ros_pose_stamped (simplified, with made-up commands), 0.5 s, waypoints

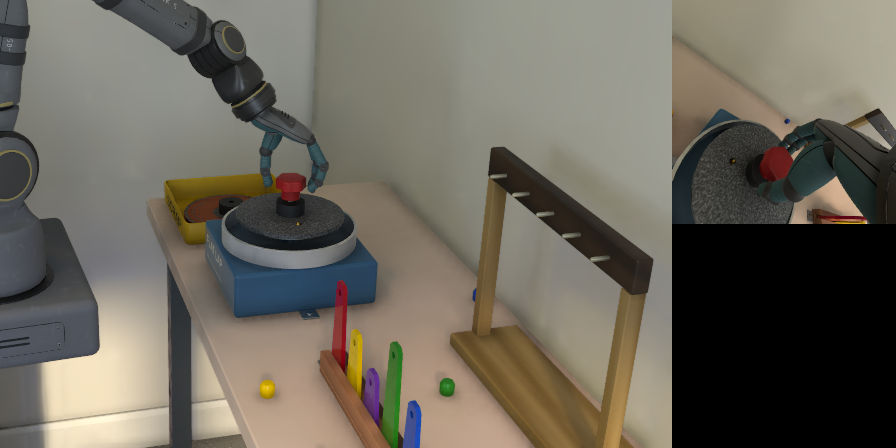R 476 35 160, -1 0 -100, 92 -40 -1, 50, tips 13 8 105, 18 70 106, 3 71 106. Base. Camera -46 -1359 742, 36 84 -40, 93 -37 5
pose: {position: {x: 0.4758, y: 0.0352, z: 0.1598}, orientation: {x: -0.838, y: -0.546, z: 0.004, w: 0.001}}
gripper: {position: 0.0495}
thumb: {thumb_x: 0.0132, thumb_y: 0.0085, thumb_z: 0.1046}
index: {index_x: 0.0181, index_y: 0.0703, index_z: 0.1056}
middle: {middle_x: 0.0035, middle_y: 0.0709, middle_z: 0.1055}
base: {forward: 0.0000, left: 0.0000, turn_left: 0.000}

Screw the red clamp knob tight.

pose: {position: {x: 0.4763, y: 0.0354, z: 0.1605}, orientation: {x: -0.603, y: -0.798, z: 0.002, w: -0.001}}
gripper: {position: 0.0494}
thumb: {thumb_x: 0.0131, thumb_y: 0.0086, thumb_z: 0.1046}
index: {index_x: 0.0181, index_y: 0.0708, index_z: 0.1056}
middle: {middle_x: 0.0035, middle_y: 0.0717, middle_z: 0.1055}
base: {forward: 0.0000, left: 0.0001, turn_left: 0.000}
